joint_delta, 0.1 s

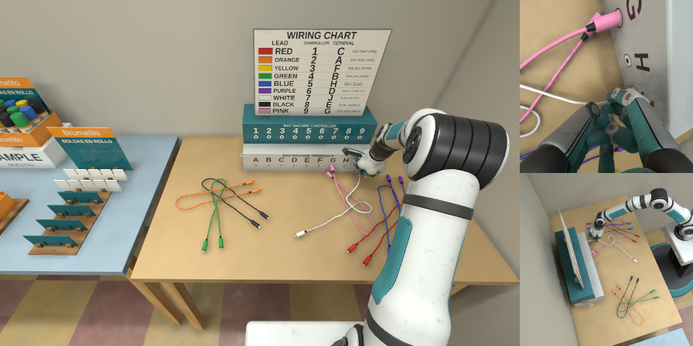R joints 21 37 89 11 36 43, 693 -213 882, 32 0 -95, 29 -95 10, 10, tips 0 23 109, 13 -5 147, 8 11 147, 2 -2 127, 22 10 84. Torso joints 608. Base. Head 0 45. Camera 22 186 1557, 71 0 -71, 0 -100 0

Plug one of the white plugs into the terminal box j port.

R499502496502497500514t500505491i506498500m504505500r505492489l498497510 B500500500
